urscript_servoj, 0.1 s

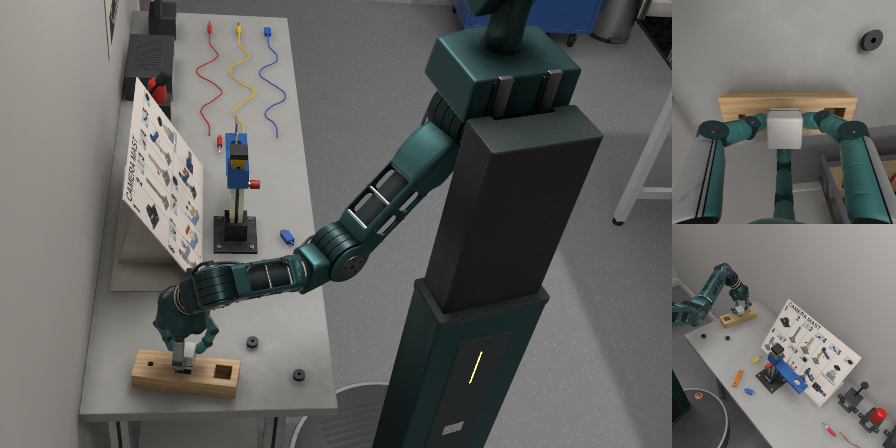R joints -104 40 66 -37 -89 -117, 12 534 85, 0 0 -100, -81 -59 0, 37, tips 0 -28 152, 26 15 152, -19 11 150. Torso joints 678. Base. Camera -961 754 1360, 66 -33 -68, -35 -93 12
servoj([-1.8195, 0.7015, 1.1600, -0.6383, -1.5609, -2.0485])
rq_move(191)
set_thumb([0.000, -0.028, 0.152])
set_index([0.026, 0.015, 0.152])
set_middle([-0.019, 0.011, 0.150])
set_torso([0.678])
set_base([0.000, 0.000, 0.0000])

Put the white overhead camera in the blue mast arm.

servoj([-1.8195, 0.7033, 1.1627, -0.6388, -1.5636, -2.0509])
rq_move(217)
set_thumb([0.000, -0.004, 0.141])
set_index([-0.002, -0.005, 0.134])
set_middle([0.000, -0.001, 0.139])
set_torso([0.702])
set_base([0.000, 0.000, 0.0002])
